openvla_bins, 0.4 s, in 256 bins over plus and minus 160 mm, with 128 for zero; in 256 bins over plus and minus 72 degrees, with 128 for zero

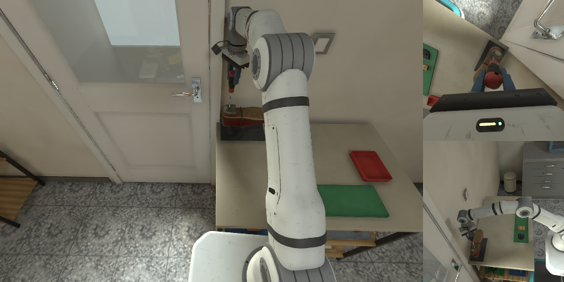R 89 -257 822, -2 62 78, -56 -66 51, 33. Base. Head 5 50. Camera 820, 0 -64 -77

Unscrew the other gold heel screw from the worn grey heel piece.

128 130 126 128 183 199 55 128 128 128 128 128
